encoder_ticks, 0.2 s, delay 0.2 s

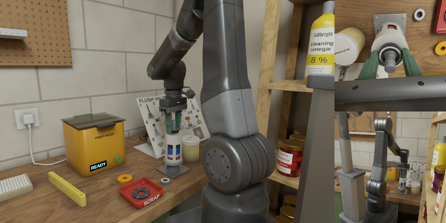R joints -6 19 104 0 57 164, 435 -27 179, 0 0 -100, -37 93 0, 40. Torso joints 516. Base. Camera -262 316 417, 89 -40 -21, -41 -91 0
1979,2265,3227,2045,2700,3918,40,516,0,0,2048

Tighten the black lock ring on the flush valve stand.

1978,2265,3228,2045,2700,3952,32,516,0,0,2048
